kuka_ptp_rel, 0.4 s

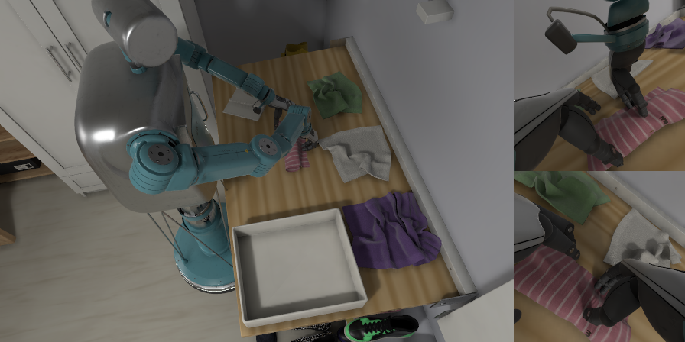R joints 60 -11 -89 42 56 -61 67, 451 88 807, -46 15 -88, 88 -6 -47, 40, tips 15 20 124, 21 74 126, 4 74 125. L joints 18 42 -47 109 13 -51 57, 432 171 844, 5 -21 -98, -100 6 -6, 86, tips 15 3 125, 21 -99 126, 5 -99 126. Torso joints 392. Base. Camera 257 -713 1915, 1 55 -84, 98 -18 -11

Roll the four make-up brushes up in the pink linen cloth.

R: PTP_REL {A1 0.00, A2 0.03, A3 -0.01, A4 0.08, A5 -0.02, A6 -0.01, A7 0.04}
R: GRIP(39.8)
L: PTP_REL {A1 -1.28, A2 -3.31, A3 -0.22, A4 -2.09, A5 -4.18, A6 -0.36, A7 1.90}
L: GRIP(69.8)
L: SET_thumb({thumb_x 0.0, thumb_y -7.7, thumb_z 0.3})
L: SET_index({index_x -0.1, index_y 5.0, index_z 0.5})
L: SET_middle({middle_x -0.1, middle_y 3.1, middle_z 0.0})
